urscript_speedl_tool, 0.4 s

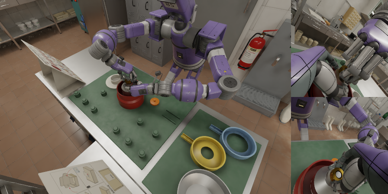R -118 538 582, 0 100 0, 100 0 -6, 31, tips 15 24 124, 24 70 125, 6 70 125, -10 40 66. L -115 567 577, -57 29 77, 80 0 59, 26, tips 15 -19 124, 15 -73 125, 6 -45 63, -10 -43 56. Base. Camera 1585, -3 77 64, 100 4 0

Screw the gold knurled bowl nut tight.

speedl(in_tool([0.000, -0.002, 0.002, 0.02, 0.00, 1.89]), a=5) # right
rq_move(220) # right
set_thumb([0.002, 0.025, -0.008]) # right
set_index([-0.001, -0.015, -0.003]) # right
set_middle([-0.002, -0.013, -0.004]) # right
set_ring([0.000, 0.000, -0.007]) # right
speedl(in_tool([0.000, 0.000, 0.000, 0.00, 0.00, 0.00]), a=5) # left
rq_move(227) # left
set_thumb([0.002, 0.003, 0.000]) # left
set_index([-0.001, -0.005, 0.002]) # left
set_middle([0.000, 0.000, 0.000]) # left
set_ring([0.000, 0.000, 0.000]) # left
set_base([0.000, 0.000, 0.000])
